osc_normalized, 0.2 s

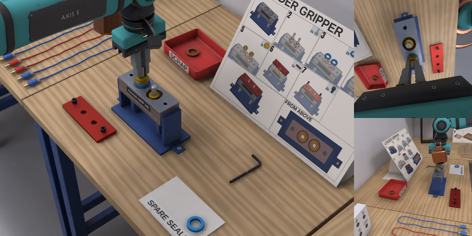R 537 78 155, 0 0 -100, -100 0 0, 10. Camera -19 -731 956, 45 56 -70, 77 -63 0

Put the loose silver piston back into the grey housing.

[-0.001, 0.000, -0.043, 0.000, 0.000, 0.000, 1.00]
